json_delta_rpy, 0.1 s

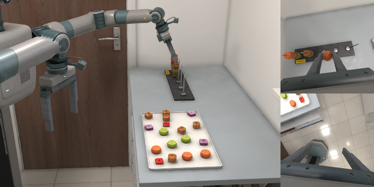R 486 -190 1075, 0 0 -100, 0 -100 0, 128. L 546 777 998, 36 18 -92, 46 -89 1, 41. Base. Camera 1161 -1058 1644, -37 83 -41, 91 41 0

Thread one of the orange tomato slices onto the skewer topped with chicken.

{"left": {"position": {"x": -4.2, "y": 22.9, "z": 0.5}, "grip": 0.31}}
